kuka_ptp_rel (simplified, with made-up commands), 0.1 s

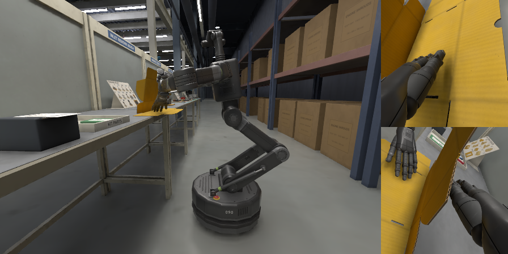R joints 93 43 -67 73 117 -76 -51, 586 -173 959, 4 19 -98, 18 96 19, 29, tips 54 104 74, 27 143 97, 5 153 102, -18 145 97, -41 124 84. L joints 79 59 -81 122 74 -49 4, 437 129 802, 3 -4 -100, -51 86 -5, 31, tips 55 -104 75, 26 -143 98, 4 -157 98, -18 -145 97, -40 -123 85. Torso joints 190. Base. Camera 137 1257 938, 10 -98 -18, -99 -10 -2

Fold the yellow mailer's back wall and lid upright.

R: PTP_REL {A1 1.13, A2 1.94, A3 -1.01, A4 4.87, A5 -0.60, A6 -0.60, A7 2.82}
L: PTP_REL {A1 -2.67, A2 1.48, A3 -0.03, A4 -0.01, A5 -1.06, A6 5.93, A7 -1.60}
L: GRIP(27.8)
L: SET_middle({middle_x 0.1, middle_y 1.2, middle_z 1.2})
